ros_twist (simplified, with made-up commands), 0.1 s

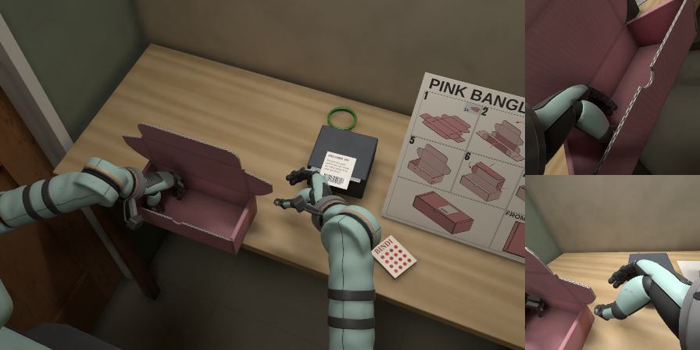R 555 -173 898, -1 81 -58, 100 -3 -7, 44, tips 13 11 104, 17 67 105, 3 68 105. L 498 66 794, 1 0 -100, -93 37 -1, 30, tips 13 -21 103, 17 -63 105, 3 -62 105. Base. Camera 70 -379 1743, 49 26 -83, 40 -92 -5

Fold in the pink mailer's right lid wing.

right_twist: {linear: {x: 0.138, y: 0.067, z: 0.012}, angular: {x: 0.24, y: -0.37, z: 0.52}}
right_gripper: {position: 0.044}
right_thumb: {thumb_x: 0.000, thumb_y: 0.000, thumb_z: 0.000}
right_index: {index_x: 0.000, index_y: 0.000, index_z: 0.000}
right_middle: {middle_x: 0.000, middle_y: 0.000, middle_z: 0.000}
left_twist: {linear: {x: 0.000, y: 0.000, z: 0.000}, angular: {x: 0.00, y: 0.00, z: 0.00}}
left_gripper: {position: 0.034}
left_thumb: {thumb_x: 0.000, thumb_y: 0.000, thumb_z: 0.000}
left_index: {index_x: 0.000, index_y: 0.000, index_z: 0.000}
left_middle: {middle_x: 0.000, middle_y: 0.000, middle_z: 0.000}
cmd_vel: {linear: {x: 0.000, y: 0.000}, angular: {z: 0.00}}
